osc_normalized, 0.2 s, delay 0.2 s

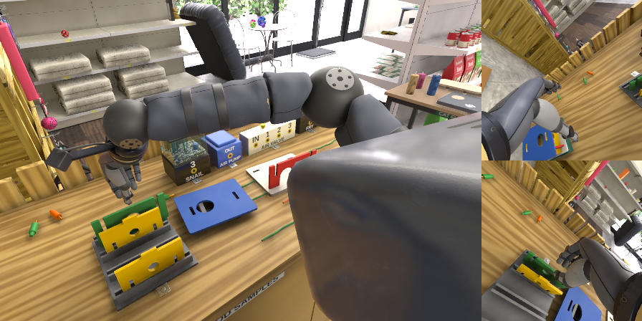R 605 81 120, 0 0 -100, 99 13 0, 14, tips 15 32 124, 21 62 125, 4 61 125, -13 62 121, -28 64 109. L 580 340 250, 0 0 -100, -100 0 0, 96, tips 15 12 123, 21 -106 124, 4 -106 125, -13 -107 122, -28 -104 102. Camera 91 129 501, 69 -46 -56, -57 -82 -3

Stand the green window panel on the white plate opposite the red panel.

[0.002, -0.002, -0.085, 0.000, 0.001, 0.007, 0.70, 0.000, 0.000, 0.000, 0.000, 0.000, 0.000, 0.000, 0.000, 0.000, 0.000, 0.000, 0.000, 0.000, 0.000, 0.000, 0.000, 0.000, 0.000, 0.000, 0.000, 0.000, -1.00, 0.000, 0.000, 0.000, 0.000, 0.000, 0.000, 0.000, 0.000, 0.000, 0.000, 0.000, 0.000, 0.000, 0.000, 0.000]
